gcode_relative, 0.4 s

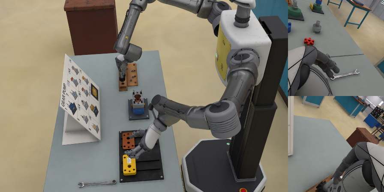R 631 -206 108, 3 -6 -100, 51 -86 7, 2, tips 17 39 134, 17 66 135, 7 49 68, -11 46 60. L 596 382 157, 76 -27 -59, -18 -96 21, 67, tips 12 -9 134, 26 -93 136, 6 -92 135, -11 -44 71. Base. Camera 555 1336 1279, -2 -75 -66, -100 6 -3

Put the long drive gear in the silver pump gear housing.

T1 G91 G1 X-3.1 Y4.3 Z28.0 A-0.1 B0.1 C-0.5 S0.0
T1 M100 (thumb) -1.0 -0.8 0.0
T2 G91 G1 X0.0 Y0.0 Z0.0 A0.0 B0.0 C0.0 S67.8
